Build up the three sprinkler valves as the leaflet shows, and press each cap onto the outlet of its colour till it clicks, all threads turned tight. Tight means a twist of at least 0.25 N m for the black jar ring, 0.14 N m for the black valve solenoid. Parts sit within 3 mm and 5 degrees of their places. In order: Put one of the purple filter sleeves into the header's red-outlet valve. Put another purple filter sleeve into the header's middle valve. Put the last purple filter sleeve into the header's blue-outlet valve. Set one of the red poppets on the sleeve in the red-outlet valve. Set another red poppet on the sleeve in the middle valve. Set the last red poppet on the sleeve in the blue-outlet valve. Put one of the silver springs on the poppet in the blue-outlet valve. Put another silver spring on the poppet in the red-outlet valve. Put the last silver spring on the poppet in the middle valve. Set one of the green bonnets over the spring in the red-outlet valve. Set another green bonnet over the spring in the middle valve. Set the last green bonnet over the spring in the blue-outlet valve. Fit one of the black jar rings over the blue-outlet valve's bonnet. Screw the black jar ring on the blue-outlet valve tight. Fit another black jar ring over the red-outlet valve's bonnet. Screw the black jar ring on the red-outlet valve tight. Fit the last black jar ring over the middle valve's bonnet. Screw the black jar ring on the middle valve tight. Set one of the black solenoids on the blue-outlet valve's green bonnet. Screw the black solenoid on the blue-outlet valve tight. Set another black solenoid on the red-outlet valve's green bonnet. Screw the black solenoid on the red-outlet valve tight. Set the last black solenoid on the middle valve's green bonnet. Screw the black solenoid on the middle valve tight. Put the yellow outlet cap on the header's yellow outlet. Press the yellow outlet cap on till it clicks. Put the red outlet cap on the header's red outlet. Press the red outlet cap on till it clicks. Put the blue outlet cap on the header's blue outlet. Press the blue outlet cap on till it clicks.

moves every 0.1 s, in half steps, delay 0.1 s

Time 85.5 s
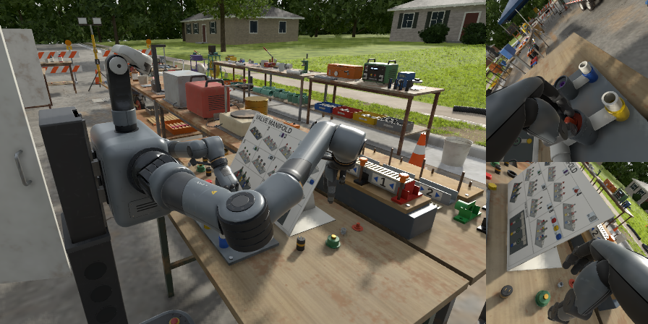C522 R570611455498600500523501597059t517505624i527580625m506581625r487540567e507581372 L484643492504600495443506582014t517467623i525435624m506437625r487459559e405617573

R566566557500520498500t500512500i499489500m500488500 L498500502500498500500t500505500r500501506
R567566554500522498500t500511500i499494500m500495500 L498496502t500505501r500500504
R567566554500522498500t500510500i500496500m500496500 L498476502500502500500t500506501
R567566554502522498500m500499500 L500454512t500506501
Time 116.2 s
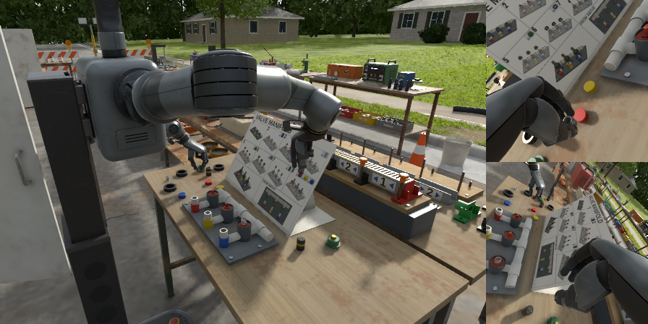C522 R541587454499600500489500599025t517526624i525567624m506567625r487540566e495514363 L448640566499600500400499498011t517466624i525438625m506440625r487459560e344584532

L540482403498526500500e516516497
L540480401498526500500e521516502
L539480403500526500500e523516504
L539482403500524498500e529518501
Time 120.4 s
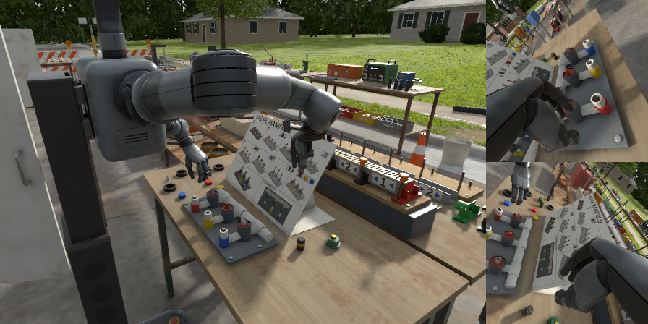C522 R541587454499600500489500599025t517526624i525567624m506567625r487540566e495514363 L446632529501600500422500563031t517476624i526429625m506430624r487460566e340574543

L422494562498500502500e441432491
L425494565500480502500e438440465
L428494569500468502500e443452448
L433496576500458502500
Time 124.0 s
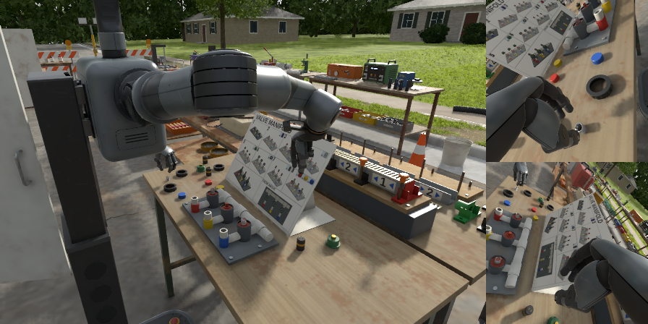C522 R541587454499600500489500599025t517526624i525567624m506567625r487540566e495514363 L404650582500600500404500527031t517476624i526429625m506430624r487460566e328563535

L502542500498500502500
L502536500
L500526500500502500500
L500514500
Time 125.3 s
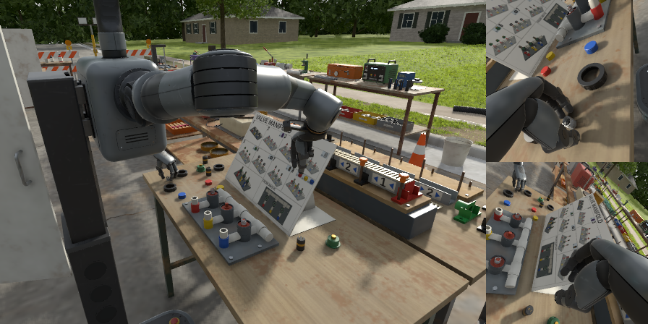C522 R541587454499600500489500599025t517526624i525567624m506567625r487540566e495514363 L404659582499600499404499528031t517476624i526429625m506430624r487460566e331567536

Lt500497500i500503500m500502500
Lt500495500i500505500m500505500
Li500505500
Lt500496500i500505500m500505500
Lt500496500i500505500m500505500
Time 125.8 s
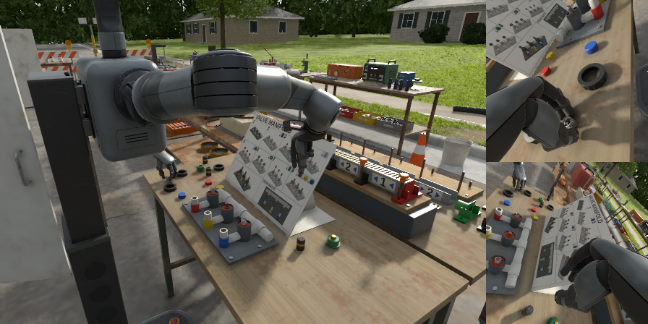C522 R541587454499600500489500599025t517526624i525567624m506567625r487540566e495514363 L404659582499600499404499528022t517472624i525434625m506434624r487460566e331567536

Lt500496500i500505500m500505500
Lt500496500i499505500m500505500
Lt500496500i499505500m500505500
Lt500501500m500505500
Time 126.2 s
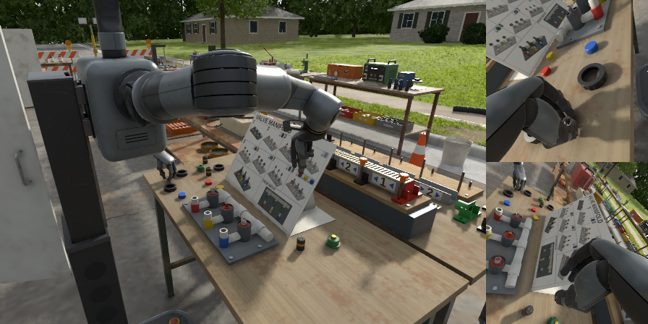C522 R541587454499600500489500599025t517526624i525567624m506567625r487540566e495514363 L404659582499600499404499528013t517468624i525439625m506440625r487460566e331567536

Lt500497499i500502499m500501499
L500498500t501493498i500502499m500501499r500500498
L502478498m500500499r500500497
L507458493t501492498i500503499m500502499
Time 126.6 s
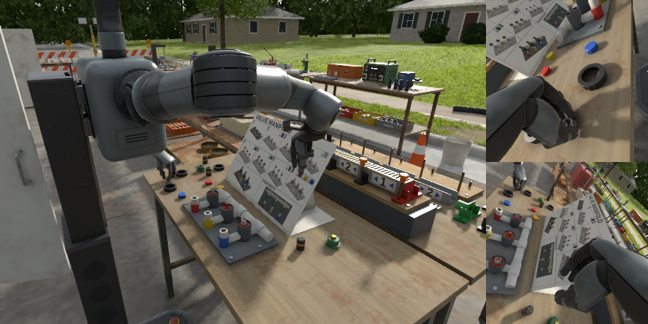C522 R541587454499600500489500599025t517526624i525567624m506567625r487540566e495514363 L404658582499600499404499528011t517468624i525441625m506440625r487460565e330566536

L527454468t500494499m500503499r500500497
L548460444500502500500r500500497
L560468430500506500500t500496499r500499498
L565476424500506500500
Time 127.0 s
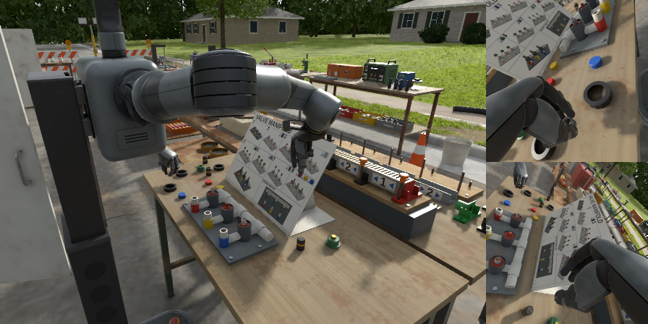C522 R541587454499600500489500599025t517526624i525567624m506567625r487540566e495514363 L412649574499600499404499529011t517468624i525441625m506440625r487460561e327563535

L567478424500506500500
L567476424500506500500t501495499m500502499
L565476424500508498500
L565476424500508498500e522534496
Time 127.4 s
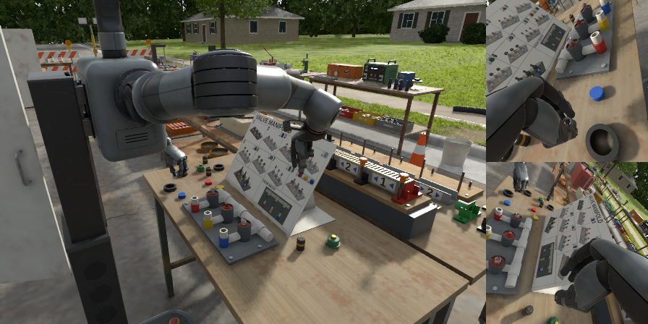C522 R541587454499600500489500599025t517526624i525567624m506567625r487540566e495514363 L426644557499600499406499534011t517468624i525441625m506441625r487459561e329567535

L567478422500508500500e528542495
L567476422500508500500e532544498
L567476424500508498500e538548499
L565478426500508498500e545550500
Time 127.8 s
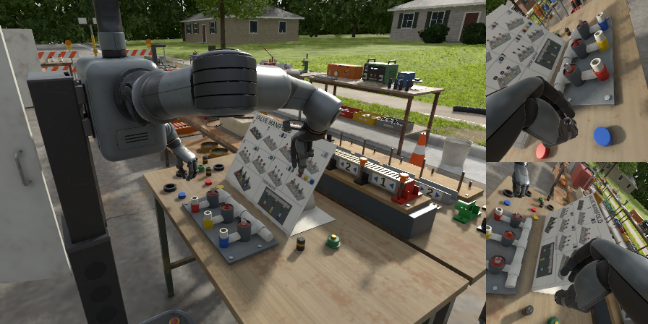C522 R541587454499600500489500599025t517526624i525567624m506567625r487540566e495514363 L441639540499600500408499540011t517468624i525441625m506441625r487459561e337577534

L565478424500508500500e553550498
L565476424500508500500e560550497
L567476424500508498500e566550495
L567476424500508498500e572550494
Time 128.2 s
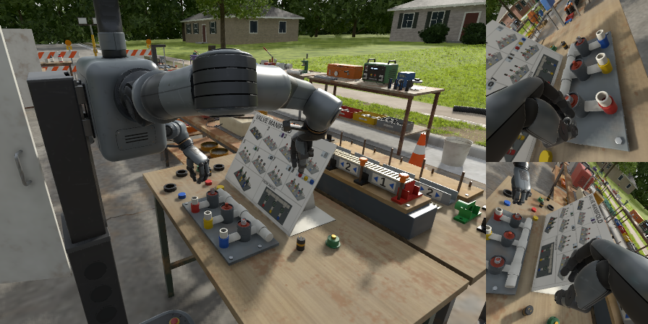C522 R541587454499600500489500599025t517526624i525567624m506567625r487540566e495514363 L456634523499600500411499545011t517468624i525441625m506441625r487459561e350588533

L565476424500508500500e578546493
L565478424498508500500e584542490
L565482424498508500500e585536486
L563486427500508498500e584530482
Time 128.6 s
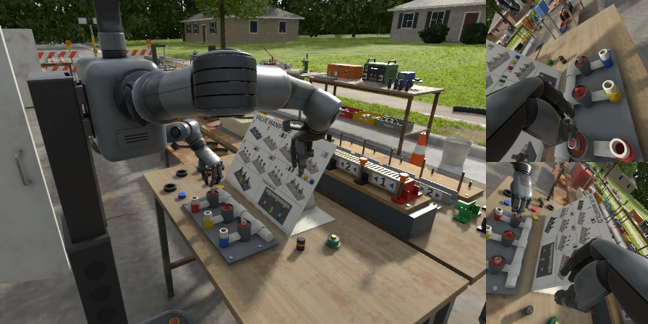C522 R541587454499600500489500599025t517526624i525567624m506567625r487540566e495514363 L471629506499600500414499551011t517468624i525441625m506441625r487459561e368597531

L557500434500506498500e572522480
L547516446500506498500e554514482
L529530468t500494498
L512534488500504500500
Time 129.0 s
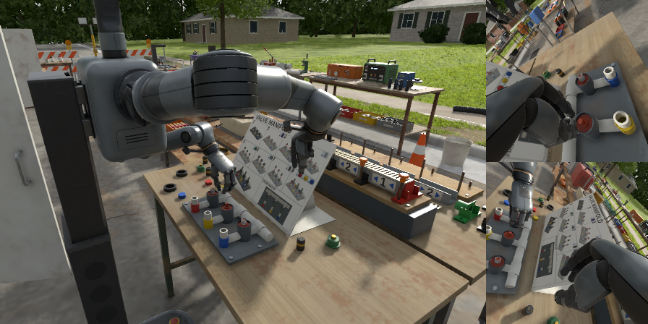C522 R542587453499600500489500599025t517526624i525567624m506567625r487540566e495514363 L483630492500600500417499555011t517468624i525441625m506441625r487459561e380601528

L502522498t500493498m500503499r500499499
Lt501494499
hold
hold
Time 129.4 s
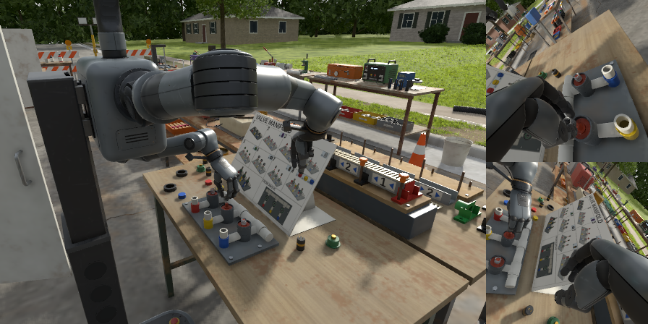C522 R541587454499600500489500599025t517526624i525567624m506567625r487540566e495514363 L483634492499600500417499556011t517468624i525441625m506440625r487458560e381601528

L499510496
L499520494
L499520496
L500518500
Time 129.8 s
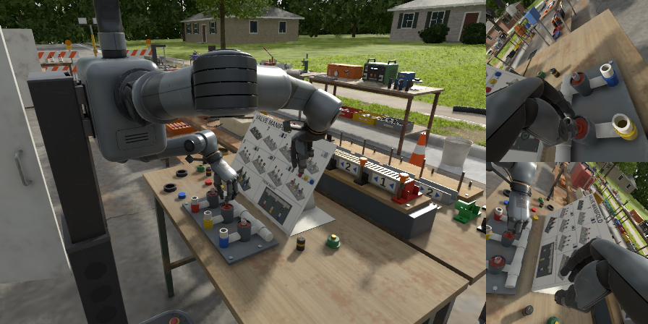C522 R541587454499600500489500599025t517526624i525567624m506567625r487540566e495514363 L483637491499600500417499556011t517468624i525441625m506441625r487458560e380601527

L500520500
L500518500
L500510500
L500504500
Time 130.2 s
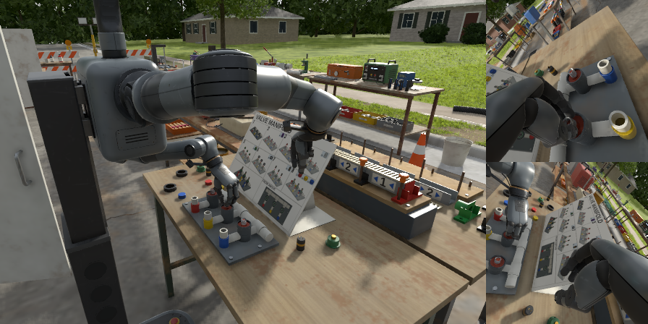C522 R541587454499600500489500599025t517526624i525567624m506567625r487540566e495514363 L483641491499600500417499556011t517468624i525441625m506441625r487458560e380601527

hold
hold
Lt500495499i500502500m500502500
Lt500498500i500501500m500501500
